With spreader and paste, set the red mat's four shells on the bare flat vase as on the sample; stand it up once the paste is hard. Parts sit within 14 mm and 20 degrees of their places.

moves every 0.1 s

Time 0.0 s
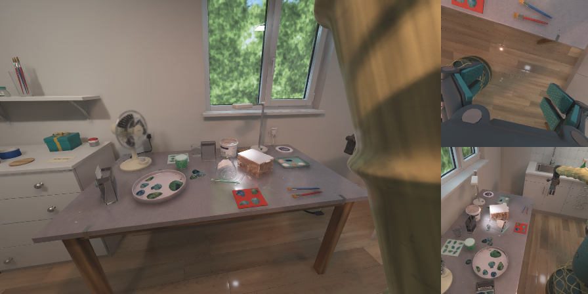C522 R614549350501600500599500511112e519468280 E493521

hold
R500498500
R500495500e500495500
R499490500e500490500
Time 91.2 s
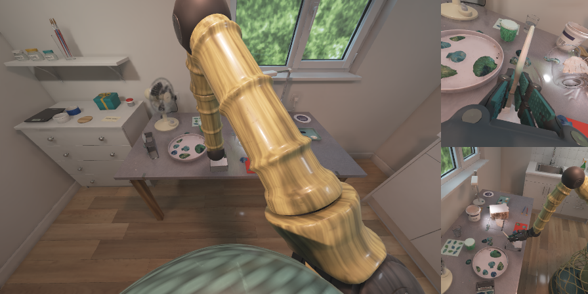C543 R488654419495558582600499507013e487504344 E476542

R492501499
R492501500
R493501500
R493501499
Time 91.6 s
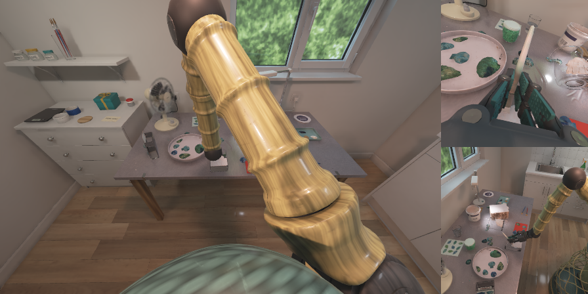C543 R485654419495558582600499507013e485504343 E476542

R492500499
R492501499
hold
hold
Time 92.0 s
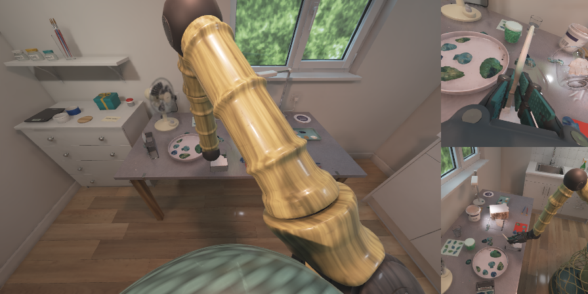C543 R483654419495557582600499507013e483505342 E476542

hold
R499500503
R499501507
R499501511
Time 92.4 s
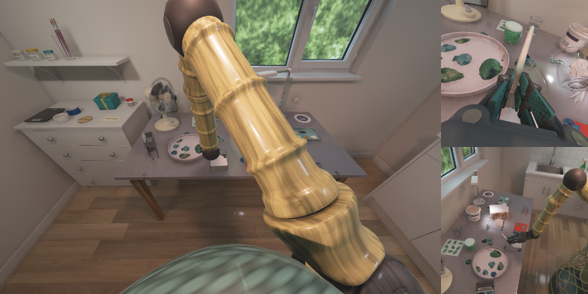C543 R482654420495558582600500507013e483505342 E476542

R499500512
R500500511
R501500509
R503500507
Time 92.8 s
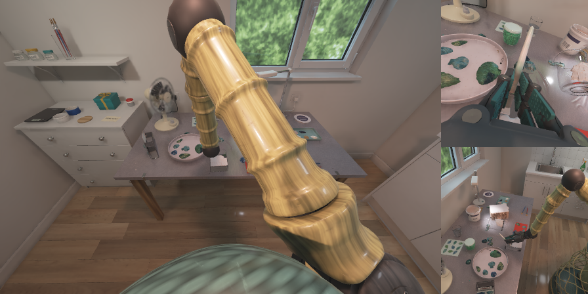C543 R482654425495558582600500507013e484506343 E476542

R505501504
R507501501
R508500500
R507501500
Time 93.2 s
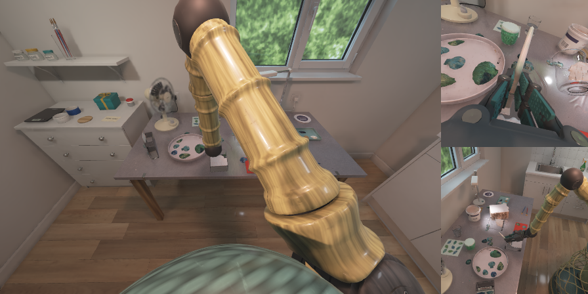C543 R485654426495557582600500506013e487506345 E476542

R506501500
R507501500
R507500501
R507501501
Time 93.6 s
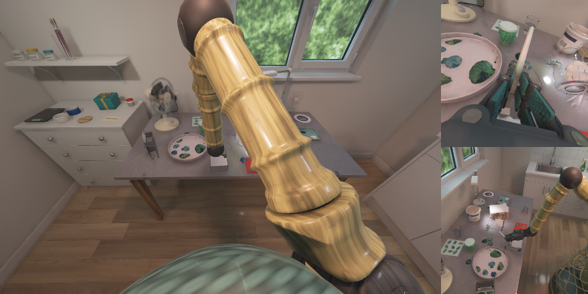C543 R488654426495558582600500506012e489506346 E476542

R507501501
R508500500
R508500501
R507501501
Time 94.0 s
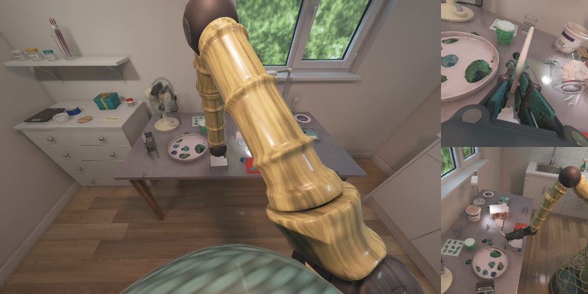C543 R491654426495558582600500506012e491505347 E476542

R506501500
R507501500
R508501501
R508501501
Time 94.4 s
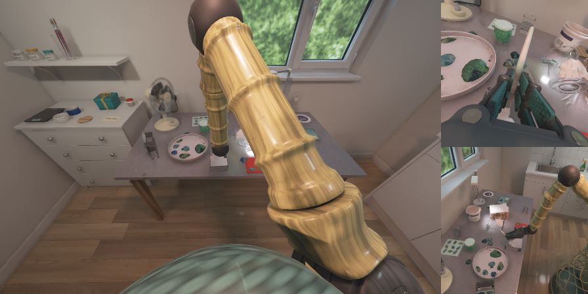C543 R494654426495558582600500506012e494505348 E476542

R507501501
R507501500
R507500500
R507501500
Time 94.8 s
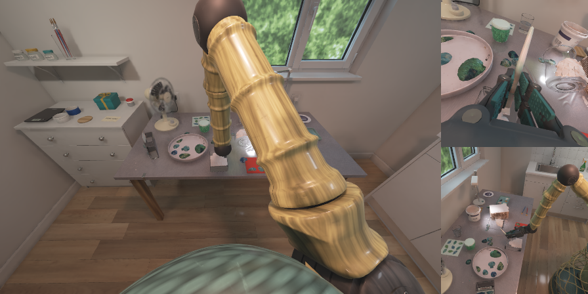C543 R496654426495558582600500506012e496505349 E476542

R507501501
R508501501
R507501501
R507501500
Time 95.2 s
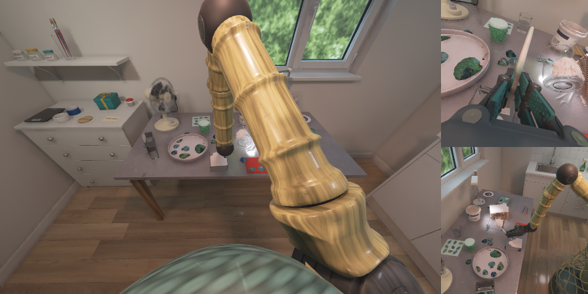C543 R499654427495558582600500506012e499505350 E476542

R507500500
R507501501
R507501501
R506501501
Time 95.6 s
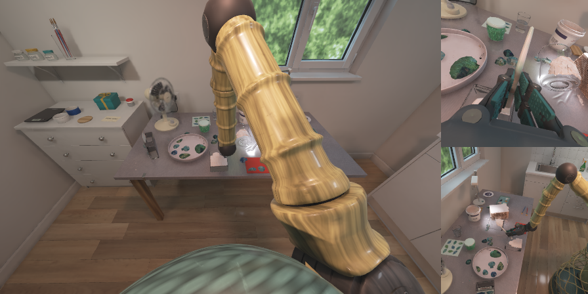C543 R502654427495558582600500506012e501505351 E476542

R503501500
hold
hold
R500491500
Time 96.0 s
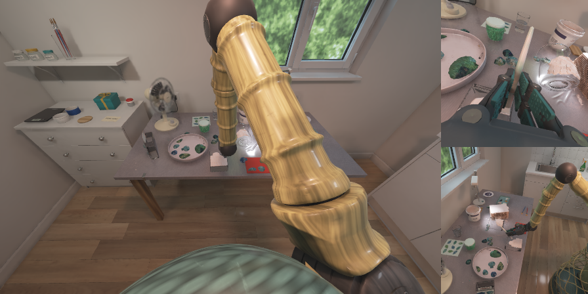C543 R503654427495557582600500506012e502505351 E476542

R501480502
R504469509
R508462517501501500500
R513457526501503500500
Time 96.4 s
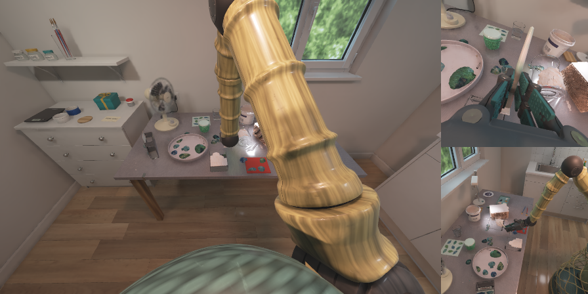C543 R506640432496557582600499505012e505496346 E476542

R517455534501503500500
R522460544501503500500
R527470551501504500500
R530484558501504500500
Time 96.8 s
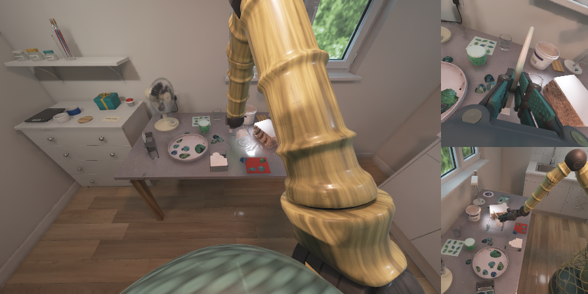C543 R514626449500556583600500501013e513489343 E476542

R532496560501503500500
R533501561502503500500
R535501561502503500500
R534501560501503500500
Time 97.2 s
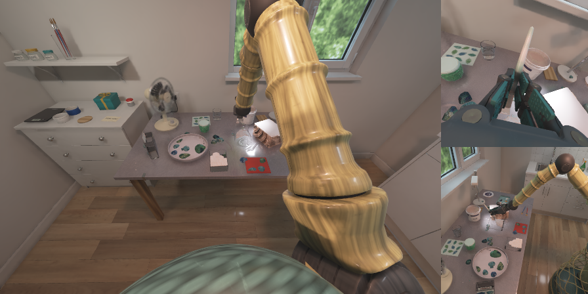C543 R531625478504555583600500496013e523498353 E476542

R533501560501503500500
R533501561502503500500
R533502560502503500500
R533502559502503500500
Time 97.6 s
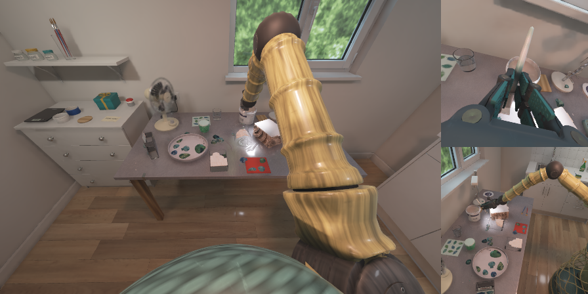C543 R545626504508554584600500491013e533513364 E476542

R532501559502503500500
R526502555
R519504551501502500500
R512506546
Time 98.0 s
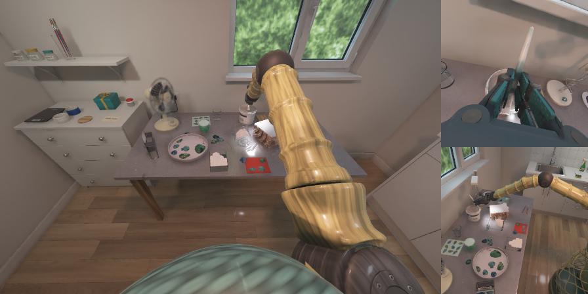C543 R556627527510554583599500488013e539534374 E476542

R507506541
R504505531
R501503521
R500501510
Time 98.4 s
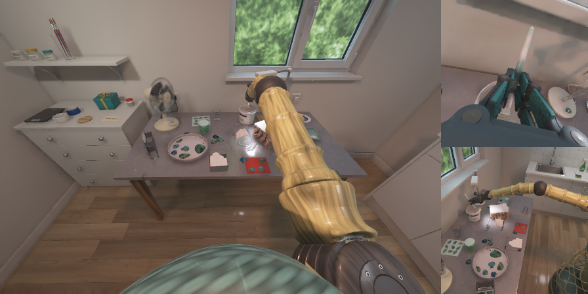C543 R558629540510554584599500488013e542554379 E476542

hold
hold
hold
hold
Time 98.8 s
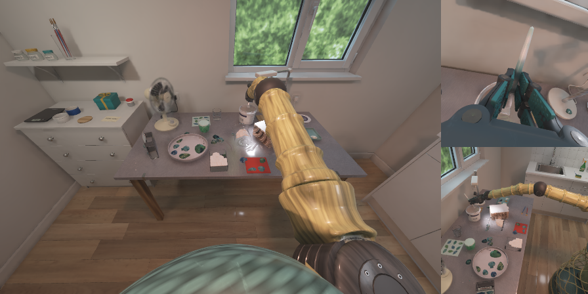C543 R558629540510553584599500488013e542555380 E476542

R498500499
R498500499
hold
hold
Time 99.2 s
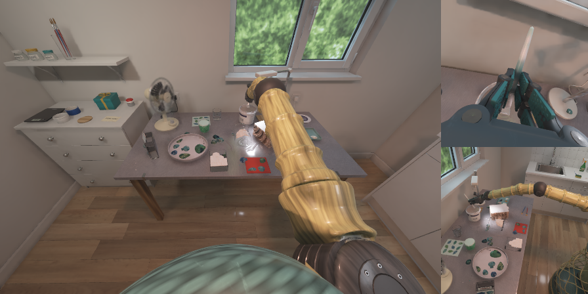C543 R558629540510553584599500488013e542555380 E476542

hold
R500508499
R499518498
R499527497
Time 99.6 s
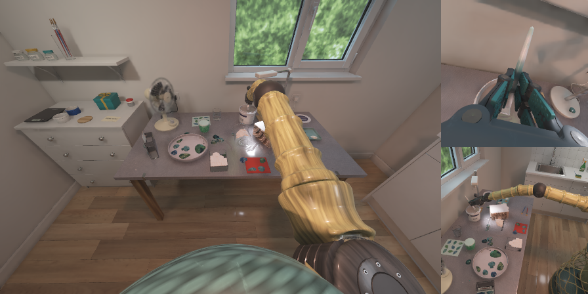C543 R558635540510553584599500488013e542558380 E476542

R500528498
R500527498
R499521499
R499509502
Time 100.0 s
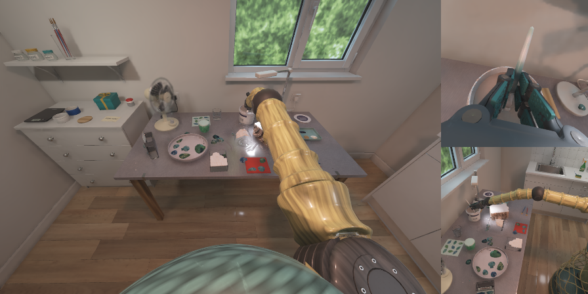C543 R558646539510553584599500488013e542566381 E476542

R500495505
R500482503
R499475500
R499470499
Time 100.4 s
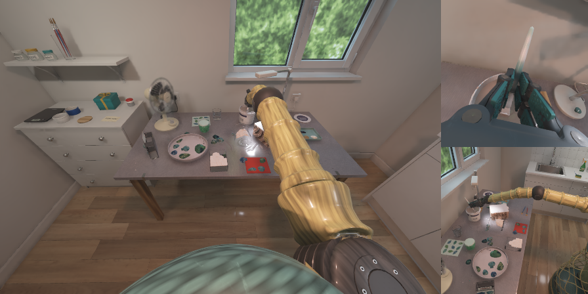C543 R558638540510553584599500488013e542564381 E476542

R499472498
R498477492
R497481483
R496486470
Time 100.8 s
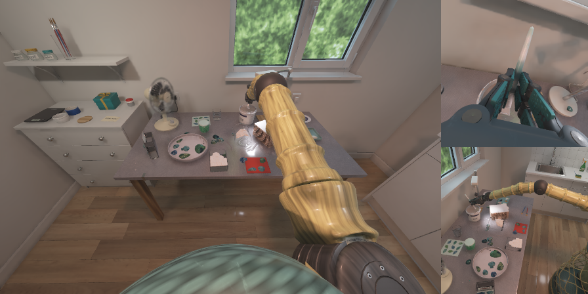C543 R557629535510553584599500488012e541551379 E476542

R495490460
R492494456
R487496456499499500500
R481498452
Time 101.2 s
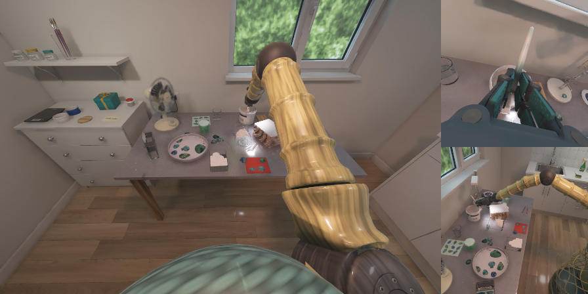C543 R553627517509553585599500489013e538529372 E476542

R474497446499498500500
R469497442498497500500
R467497442498497500500
R467499441498497500500
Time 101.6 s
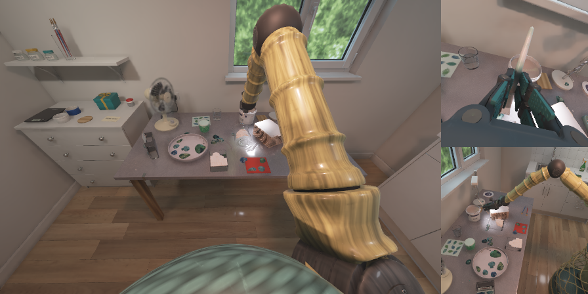C543 R542626495507553584600500492013e532510363 E476542

R467499442498497500500
R467498441499497500500
R467498441499497500500
R467499441499497500500
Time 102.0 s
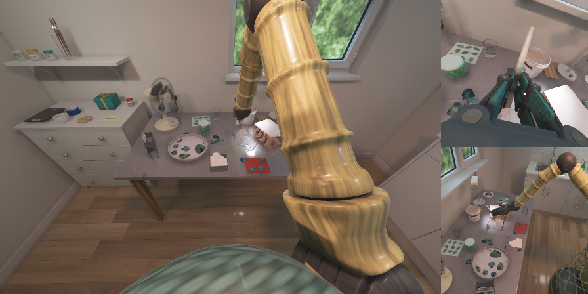C543 R526625467502554584600500497013e523497352 E476542

R467500442498497500500
R468506444498496500500
R470513447499496500500
R474523454499497500500
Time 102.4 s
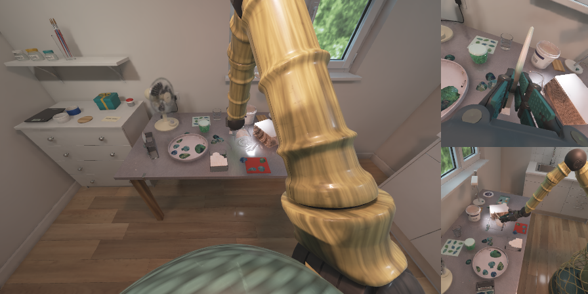C543 R513628444498556583600500502013e514489343 E476542

R478531462499498500500
R480537467498497500500
R483538470
R488533477499498500500
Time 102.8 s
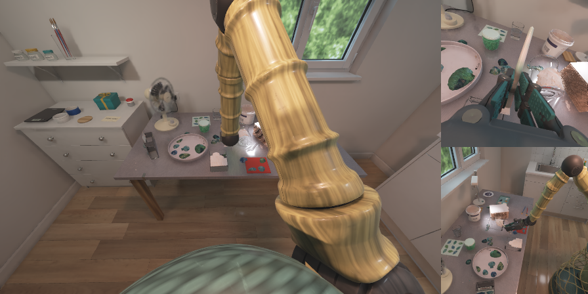C543 R505644430496557582600500505013e506495345 E476542

R492527486
R496522493
R498519497
R499513499
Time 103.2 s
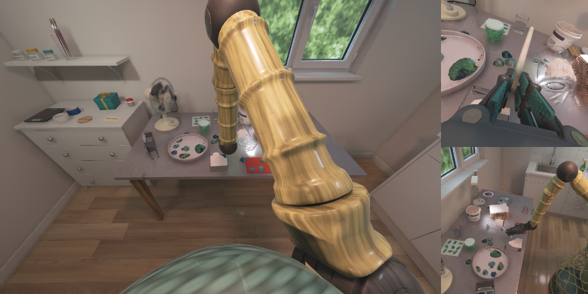C543 R503653427495557582600500506013e502503350 E476542

R500508500
hold
R500501500
hold
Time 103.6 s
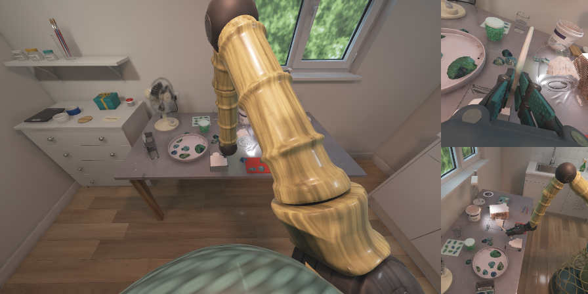C543 R503654427495557582600500506013e502505352 E476542

hold
hold
hold
hold
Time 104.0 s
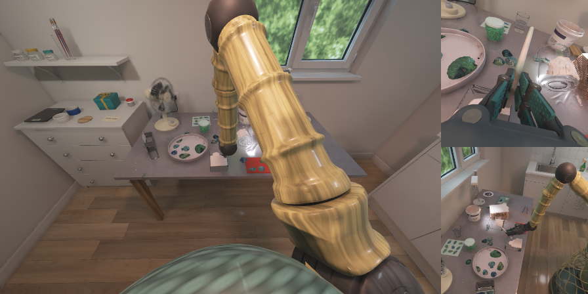C543 R503654427495557582600500506013e502505352 E476542

R501499499
hold
hold
hold
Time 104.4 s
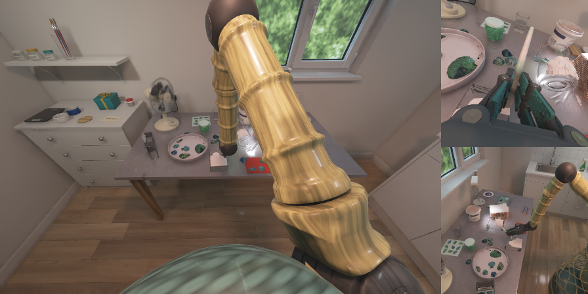C543 R504654427495557582600500506013e502504352 E476542

R499500500
R499501500
R500501500
R500501500
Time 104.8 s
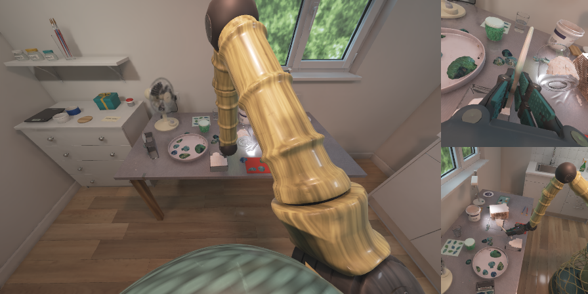C543 R504654427495558582600500506013e502505352 E476542

R499501500
R496501500
R493501500
R492501500
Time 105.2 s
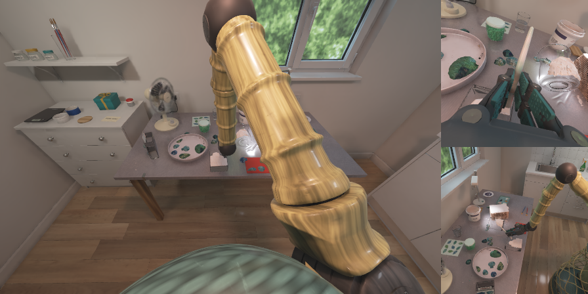C543 R502654427495558582600499507013e501505351 E476542

R493501500
R493501500
R493501499
R493501499
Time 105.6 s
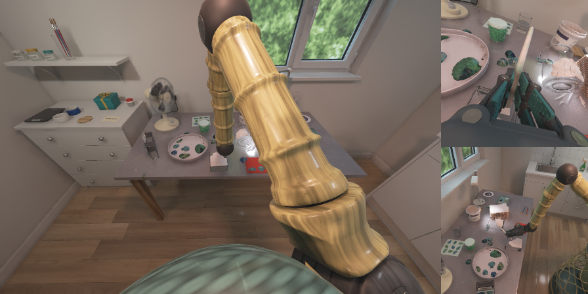C543 R499654427495558582600499506013e499505350 E476542

R493501499
R493501500
R493501499
R492501499
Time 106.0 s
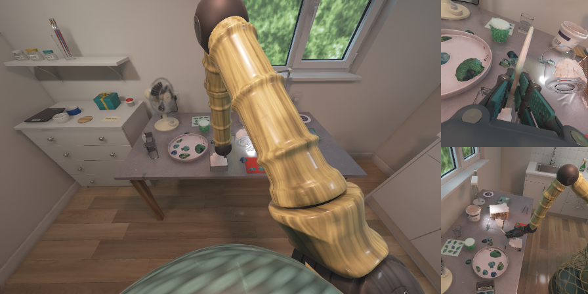C543 R497654427495558582600499507013e497505350 E476542

R492501499
R493501500
R493501500
R493500499
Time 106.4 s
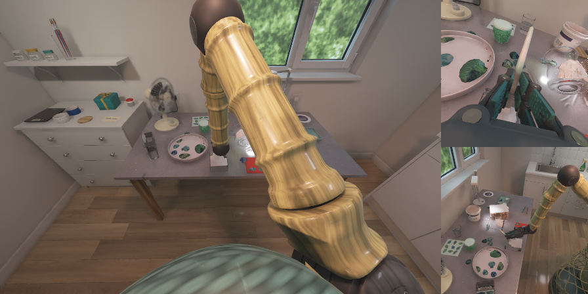C543 R494654427495558582600499507013e494505349 E476542

R493501499
R493501499
R493501500
R493500500
